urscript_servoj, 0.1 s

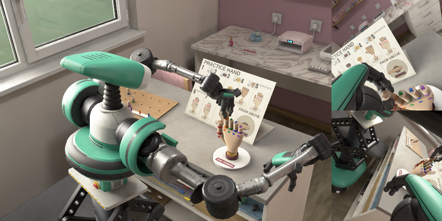R joints 125 95 -103 79 -57 113 82, 329 -528 176, 1 0 -100, -6 100 0, 65, tips 15 7 124, 24 87 126, 7 87 125, -10 41 66, -21 39 60. L joints 121 -9 -93 78 75 -94 100, 473 -172 219, 5 -2 -100, -97 -25 -4, 9, tips 15 -34 124, 23 -57 125, 6 -58 125, -10 -43 56, -22 -42 50. Torso joints 238. Base. Camera -523 -998 1037, 54 66 -52, 75 -65 -5
servoj([2.1885, 1.6652, -1.7891, 1.3867, -0.9967, 1.9723, 1.4394]) # right
rq_move(81) # right
set_thumb([0.015, 0.007, 0.124]) # right
set_index([0.024, 0.087, 0.126]) # right
set_middle([0.007, 0.087, 0.125]) # right
set_ring([-0.010, 0.041, 0.066]) # right
set_little([-0.021, 0.039, 0.060]) # right
servoj([2.1067, -0.1599, -1.6275, 1.3540, 1.3063, -1.6393, 1.7494]) # left
rq_move(231) # left
set_thumb([0.015, -0.034, 0.124]) # left
set_index([0.023, -0.057, 0.125]) # left
set_middle([0.006, -0.058, 0.125]) # left
set_ring([-0.010, -0.043, 0.056]) # left
set_little([-0.022, -0.042, 0.050]) # left
set_torso([0.238])
set_base([0.000, 0.000, 0.0000])

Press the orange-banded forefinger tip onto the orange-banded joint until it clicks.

servoj([2.1882, 1.6619, -1.7894, 1.3829, -0.9960, 1.9727, 1.4389]) # right
rq_move(80) # right
set_middle([0.007, 0.088, 0.125]) # right
set_little([-0.021, 0.039, 0.059]) # right
servoj([2.0909, -0.1613, -1.6406, 1.3611, 1.3000, -1.6309, 1.7574]) # left
rq_move(255) # left
set_thumb([0.018, -0.056, 0.116]) # left
set_index([0.021, -0.044, 0.120]) # left
set_middle([0.006, -0.050, 0.121]) # left
set_ring([-0.010, -0.043, 0.055]) # left
set_little([-0.022, -0.042, 0.051]) # left
set_base([0.000, 0.000, -0.0003])
